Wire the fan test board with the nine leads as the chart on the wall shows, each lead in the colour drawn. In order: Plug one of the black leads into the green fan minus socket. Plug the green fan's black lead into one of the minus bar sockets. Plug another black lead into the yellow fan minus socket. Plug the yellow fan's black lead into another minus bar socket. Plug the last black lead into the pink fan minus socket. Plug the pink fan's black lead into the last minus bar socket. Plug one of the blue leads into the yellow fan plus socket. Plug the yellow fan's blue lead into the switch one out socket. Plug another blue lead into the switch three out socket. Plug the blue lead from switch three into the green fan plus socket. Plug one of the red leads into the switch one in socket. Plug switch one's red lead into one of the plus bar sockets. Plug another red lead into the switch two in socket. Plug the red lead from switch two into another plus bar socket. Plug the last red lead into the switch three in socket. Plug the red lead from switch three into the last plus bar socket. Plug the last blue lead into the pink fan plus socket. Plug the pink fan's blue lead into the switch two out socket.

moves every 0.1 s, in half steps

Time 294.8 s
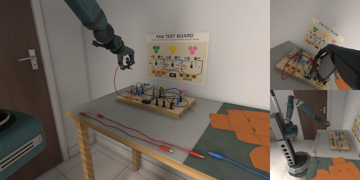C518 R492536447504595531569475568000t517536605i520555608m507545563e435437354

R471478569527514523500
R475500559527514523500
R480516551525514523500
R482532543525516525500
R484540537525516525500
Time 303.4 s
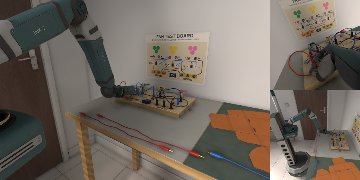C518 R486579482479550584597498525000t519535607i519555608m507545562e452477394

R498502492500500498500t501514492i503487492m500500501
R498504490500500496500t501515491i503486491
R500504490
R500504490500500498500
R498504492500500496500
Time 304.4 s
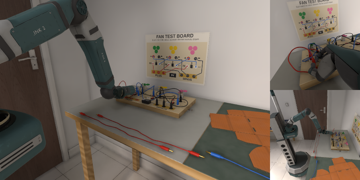C518 R486580480482557580595488530000t521535607i519555608m507545563e452477393

hold
hold
hold
R500504500498498498500t500522486i504481486
R500506500498498496500t501524484i505479484
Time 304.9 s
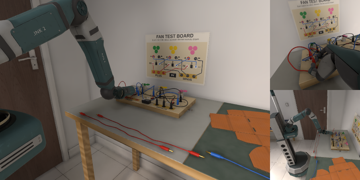C518 R486580480482557580594486531000t521535607i519555608m507545563e452477394

R498508498496498496500
R498510498496498496500t500525483i505478484
R498514498496496494500
R496516498494496492500
R496518498494496492500
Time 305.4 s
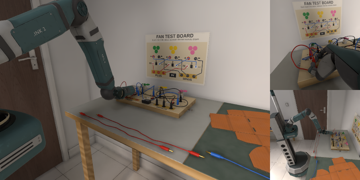C518 R486581480484560578592481533000t523537607i519556608m507545563e452478394

R496520498494496494500
R496524498494496496500
R496524498
R496528498496498500500
R496528498
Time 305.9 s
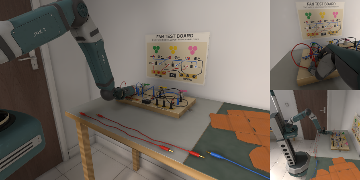C518 R486583480485562577591478536000t524538606i519556608m507545563e452479394

hold
hold
hold
R498508500498500500500t497520486i505479485
R500498500500500500500t496510494i502490493m500499505
Rt495496499i500504498m500498508
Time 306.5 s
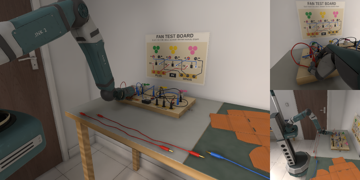C518 R486583480485563577591478536000t524537606i518556608m507545564e452479394

Rt495491501i499509499m499500506
R502500496t494490502i499510500m499500503
R502494492t495492501i499508501m500500502
R503482480500502500500t497496500i500502501m500500502
R505466468500504500500t499500499m500500504
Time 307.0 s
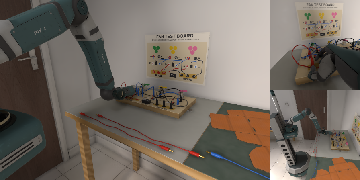C518 R487581478486562577591478535013t517527607i517567608m506544571e452477393

R506446456498504500500
R500430452496502498500t501502500
R488416451492500496500
R476410453486496495500
R462428448476490493500
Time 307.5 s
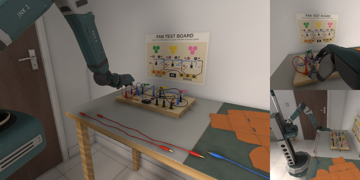C518 R484561464488568572590478536011t517529607i518566608m506544574e448458380

R454456444468486491500
R453482442466482489500
R454498444466482489500
R454506446466480491500
R456508446466480491500
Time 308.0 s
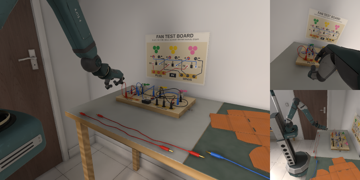C518 R472559448486587547581483556011t518529607i518565608m506544574e439444366

R456508444468478491500
R456508446470478493500
R456514446470476493500
R458526448470476493500
R466550456474478495500
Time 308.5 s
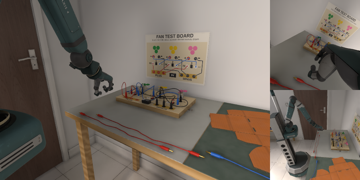C518 R462564432486597519567495574011t518529607i518565608m506544574e433439359

R473574467480484497500
R483584479488490499500
R490580492
R498560498
R500538500500500500500
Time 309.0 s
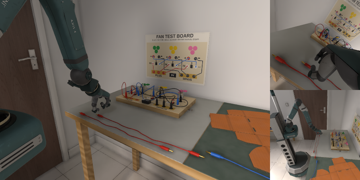C518 R459582428486598511562500578011t518529607i518565608m506544574e439447372

R500518500
R500508500
hold
hold
hold
R498508502t500501499i500497499
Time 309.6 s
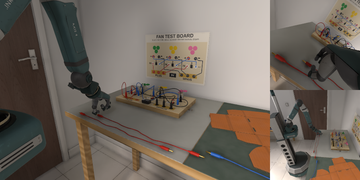C518 R459584428486598511562500578011t518529607i518565608m506544574e440449374

R496516502500498500500t500507497i501492496m500500498
R496520504t500503498i500496498m500499500
R496520502t501509496i502491496m500500498
R498520502t500499501i500500501m500500501
R500520500t501504499i501495499m500500498
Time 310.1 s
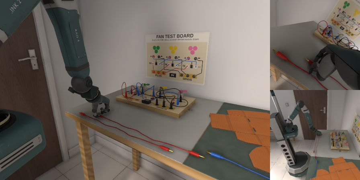C518 R458589429486598510561500579000t518536603i519557605m506543573e441452378

R500516500t500495503i499506503m500500502
R500510500i499505502
R500508500
R500502500i499502501
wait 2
Rt500505500i501495500
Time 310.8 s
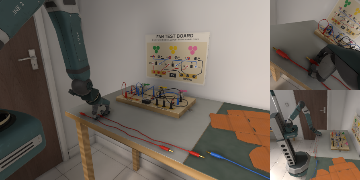C518 R458591429486598510561500579007t518531606i518563608m506543574e442454380

hold
Ri501495500
Ri500495500
Rt500499499i500497499
Rt500505496i501493495m500500497
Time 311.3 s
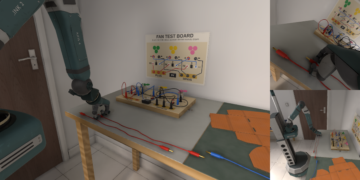C518 R458591429486598511561500579000t518535607i518557608m506543574e442454380

Rt501511493i502489492
Rt501512493i502489493m500500497
Rt501512494i502488494m500500497
R500494500m500500497
R500488500m500500497
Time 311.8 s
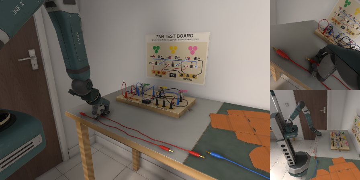C518 R458591429486598510561500579000t518536605i521555607m506544570e442454380

R500478500t502513493m500500497
R500470500
R500460500m500500497
R500458500
R500472500m500500497
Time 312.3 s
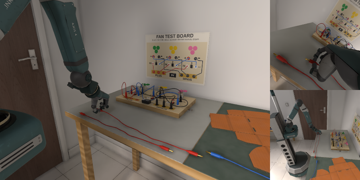C518 R458583429486598511561500579000t517536606i523555607m506544565e439448373

hold
hold
R500500500t504513493i499488493m500501499
R500496500500498498500
R500486500500494496500
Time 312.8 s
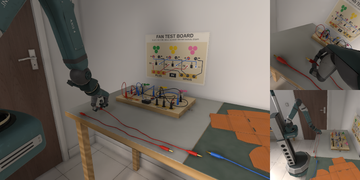C518 R458581429486598510561500579000t518536606i520555608m506544563e438447372

R500470500500490492500
R498448500501482484500
R498430500501476478500
R502422504501474476500
R508424508501474474500
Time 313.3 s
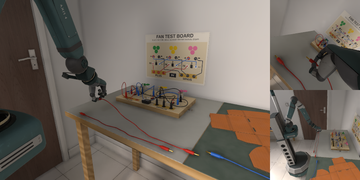C518 R458567429500599510546491588000t519536606i519555608m506544563e432439360

R519434517501474472500
R533448527499476470500
R552466540499478468500
R568482553499480468500
R575494559497482468500
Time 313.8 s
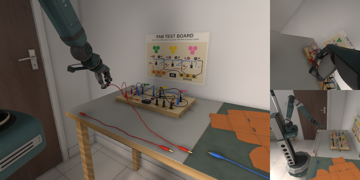C518 R470555438524596512522482596000t519536606i519555608m506544563e432437356

R581498562497482466500
R583498562498482464500
R581500562498482464500
R581500562497484466500
R579500562497484466500
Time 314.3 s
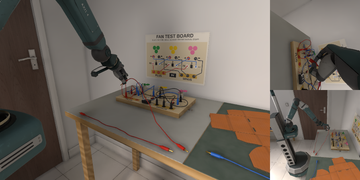C518 R490554452548586515502482598000t519536606i519555608m506544563e441445368

R579500562496484464500
R579500560496484464500
R577500559494484464500
R577500559494486464500
R577504559494486464500t501512493
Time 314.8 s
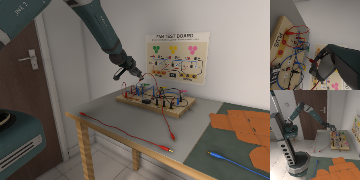C518 R514554470572566520482491598000t519536606i519555608m506544563e450457378

R574514557494488466500
R558540547495490472500
R541566534497494480500
R521582517499496488500
R504582502
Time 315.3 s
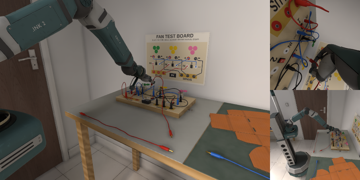C518 R528565481583550523473500596000t519536606i519555608m506544563e458474388

R490562492
R487538485t500514493i503487492
R491518488
R494508494
hold
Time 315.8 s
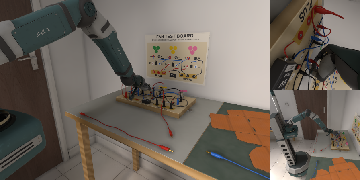C518 R526574478584550523473500596000t518537606i519556608m506544563e459479390

hold
hold
hold
hold
hold
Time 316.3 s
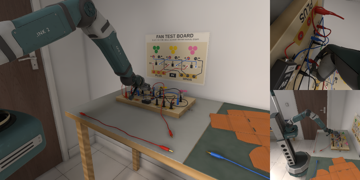C518 R526575478584550523473500596000t518537606i519556608m506545563e459479390

hold
hold
R500504494
R499506488
R497506486
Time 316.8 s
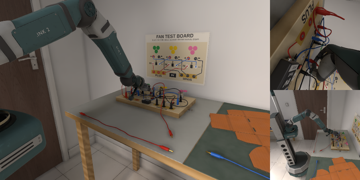C518 R526575477584550523473500596000t518537606i519556608m506544563e460479390

R497504488
R495502488
R493500488500500502500
R492500490
R494500492
